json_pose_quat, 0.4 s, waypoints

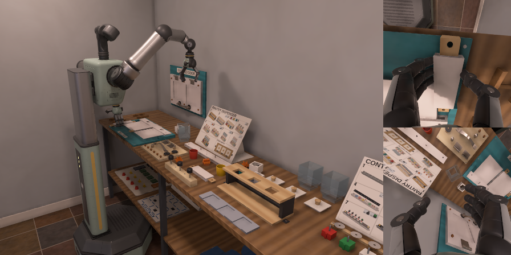R 577 -181 1281, -1 0 -100, -65 76 1, 69, tips 0 -44 145, 23 43 146, 0 42 147, -23 43 147. L 269 447 855, 2 -1 -100, 2 100 -1, 49, tips 0 34 144, 23 -32 147, 0 -32 146, -23 -33 147. Base. Camera -562 -1865 1619, 54 78 -32, 82 -57 0
{"right": {"position": [0.577, -0.181, 1.281], "rotation": [0.004, 0.344, -0.939, -0.004], "gripper": 0.069, "thumb": [0.000, -0.044, 0.145], "index": [0.023, 0.043, 0.146], "middle": [0.000, 0.042, 0.147], "ring": [-0.023, 0.043, 0.147]}, "left": {"position": [0.269, 0.447, 0.855], "rotation": [0.010, 0.010, 1.000, -0.005], "gripper": 0.049, "thumb": [0.000, 0.034, 0.144], "index": [0.023, -0.032, 0.147], "middle": [0.000, -0.032, 0.146], "ring": [-0.023, -0.033, 0.147]}, "base": [0.000, 0.000, 0.000]}

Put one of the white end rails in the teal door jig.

{"right": {"position": [0.577, -0.181, 1.282], "gripper": 0.068, "ring": [-0.023, 0.042, 0.147]}, "left": {"position": [0.271, 0.442, 0.855], "rotation": [0.011, 0.010, 1.000, -0.005], "gripper": 0.034, "thumb": [0.000, 0.007, 0.136], "index": [0.023, -0.017, 0.144], "middle": [0.000, -0.018, 0.143], "ring": [-0.023, -0.018, 0.144]}}
